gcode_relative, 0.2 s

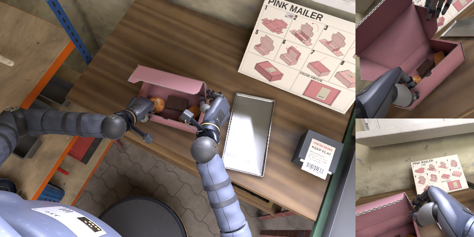R 590 -84 174, 47 60 -64, 86 -46 21, 9, tips 16 36 124, 21 64 129, 4 55 125, -13 53 122, -28 52 109. L 490 86 59, 14 0 -99, -99 2 -14, 0, tips 15 -40 124, 20 -53 126, 4 -52 125, -13 -50 121, -27 -51 109. Base. Camera 219 -228 981, 31 22 -93, 46 -89 -6

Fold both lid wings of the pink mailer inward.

T1 G91 G1 X-5.3 Y6.6 Z-1.2 A-1.3 B0.1 C9.8 S29.4
T1 M100 (thumb) -0.7 -12.9 -0.1
T1 M100 (index) -0.9 12.5 -3.5
T1 M100 (middle) 0.0 11.9 0.6
T1 M100 (ring) 0.5 14.5 -0.1
T1 M100 (little) -1.0 16.6 0.5
T2 M100 (thumb) -1.3 0.6 0.6
